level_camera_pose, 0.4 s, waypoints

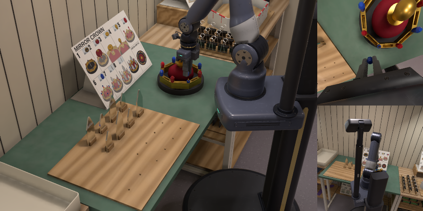R 116 981 1599, -1 100 -1, 58 1 82, 17. Base. Camera 1119, 0 59 81, 100 1 0
R529745650499600499558501582017 B500500500

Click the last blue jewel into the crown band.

R532751660500600500558500582000 B501500500
